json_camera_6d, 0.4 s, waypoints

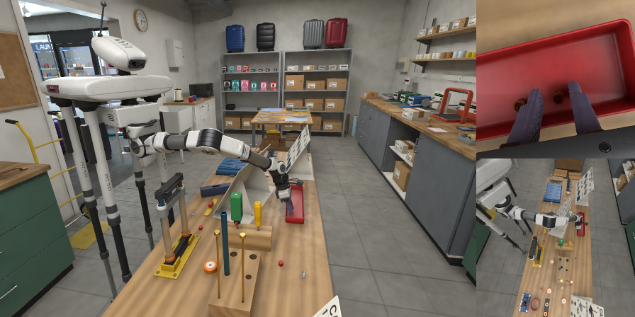R 258 247 1203, 35 90 24, -23 33 -92, 30. Base. Camera 685, -3 -94 -35
{"arm": {"position": [0.258, 0.247, 1.203], "rotation": [0.909, -0.265, -0.322, -0.227, 0.333, -0.915], "gripper": 0.030}, "base": [0.000, 0.000, 0.000]}

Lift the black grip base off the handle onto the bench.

{"arm": {"position": [0.184, 0.147, 1.114], "rotation": [0.947, -0.319, 0.040, 0.136, 0.284, -0.949], "gripper": 0.030}, "base": [0.000, 0.000, 0.000]}
